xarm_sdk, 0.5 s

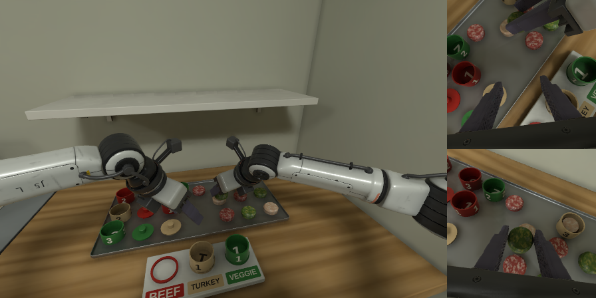R 661 -141 89, 67 21 -71, 31 -95 0, 46. L 563 -24 102, 34 -37 -87, -73 -69 0, 67. Base. Camera 160 -23 466, 88 -22 -41, -24 -97 0
right.set_servo_cartesian([660.7, -141.3, 89.5, 179.7, -44.7, 18.0])
right.set_gripper_position(308)
left.set_servo_cartesian([563.4, -24.1, 102.4, 179.8, -30.1, -46.4])
left.set_gripper_position(448)
base.move(0.0, 0.0, 0.0)

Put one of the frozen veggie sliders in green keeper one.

right.set_servo_cartesian([537.8, -136.8, 99.6, 179.7, -44.0, 20.7])
right.set_gripper_position(290)
left.set_servo_cartesian([667.8, 12.3, 82.8, 180.4, -35.7, -31.8])
